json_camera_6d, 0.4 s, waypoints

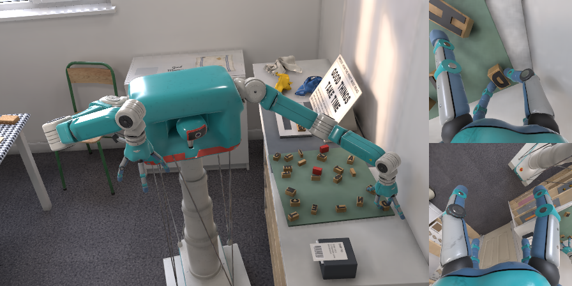R -217 94 1358, 8 81 59, 98 -18 12, 126, tips 0 -73 123, 72 0 123, 0 72 123, -72 0 123. L 672 242 1745, 17 79 59, 90 -37 24, 21, tips 0 17 124, 94 0 111, 0 -18 124, -93 0 111. Base. Camera 1288, -8 -81 -58
{"right": {"position": [-0.217, 0.094, 1.358], "rotation": [-0.203, -0.563, 0.802, 0.976, -0.180, 0.121], "gripper": 0.126, "thumb": [0.000, -0.073, 0.123], "index": [0.072, 0.000, 0.123], "middle": [0.000, 0.072, 0.123], "ring": [-0.072, 0.000, 0.123]}, "left": {"position": [0.672, 0.242, 1.745], "rotation": [-0.410, -0.487, 0.771, 0.896, -0.374, 0.239], "gripper": 0.021, "thumb": [0.000, 0.017, 0.124], "index": [0.094, 0.000, 0.111], "middle": [0.000, -0.018, 0.124], "ring": [-0.093, 0.000, 0.111]}, "base": [0.000, 0.000, 0.000]}

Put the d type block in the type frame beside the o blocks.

{"right": {"position": [-0.217, 0.094, 1.358], "rotation": [-0.202, -0.563, 0.802, 0.976, -0.180, 0.120], "gripper": 0.126, "thumb": [0.000, -0.073, 0.123], "index": [0.072, 0.000, 0.123], "middle": [0.000, 0.072, 0.123], "ring": [-0.072, 0.000, 0.123]}, "left": {"position": [0.671, 0.236, 1.740], "rotation": [-0.410, -0.487, 0.771, 0.896, -0.375, 0.240], "gripper": 0.005, "thumb": [0.000, 0.013, 0.122], "index": [0.095, 0.000, 0.109], "middle": [0.000, -0.013, 0.122], "ring": [-0.095, 0.000, 0.109]}, "base": [0.000, 0.000, 0.000]}
